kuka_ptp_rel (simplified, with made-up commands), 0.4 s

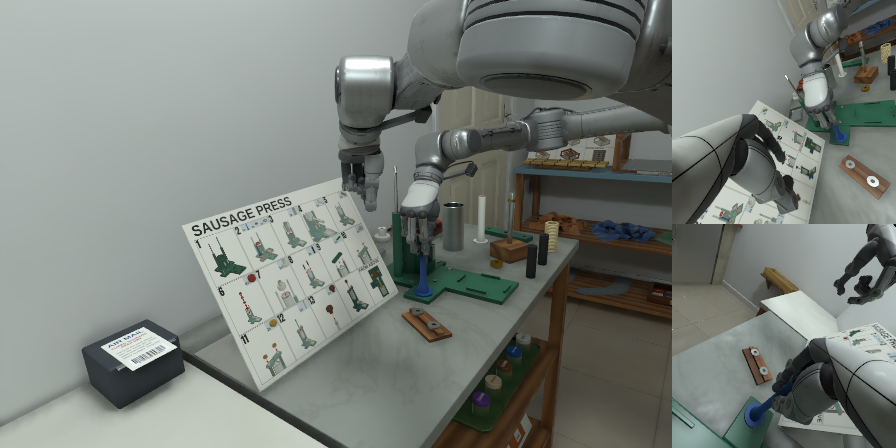R joints 75 31 -68 98 93 -54 -20, 583 107 859, -2 5 -100, -10 99 6, 3, tips 17 39 134, 26 59 136, 6 58 135, -11 47 60. L joints 88 91 -83 124 99 -45 7, 582 303 1002, 0 0 -100, -71 70 0, 11, tips 17 -31 122, 18 -70 123, 7 -47 80, -11 -43 71. Torso joints 628. Base. Camera 146 897 1202, 63 -72 -30, -77 -64 -7

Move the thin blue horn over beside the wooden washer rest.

R: PTP_REL {A1 0.62, A2 0.29, A3 0.23, A4 0.15, A5 0.62, A6 -0.27, A7 0.15}
R: GRIP(6.7)
R: SET_thumb({thumb_x -0.7, thumb_y -7.7, thumb_z 1.9})
R: SET_index({index_x 0.2, index_y 6.2, index_z 1.7})
R: SET_middle({middle_x 0.0, middle_y 4.6, middle_z 1.6})
L: PTP_REL {A1 -0.14, A2 -0.01, A3 -0.09, A4 0.07, A5 -0.21, A6 0.18, A7 0.07}
SET_torso({t1 1.5})
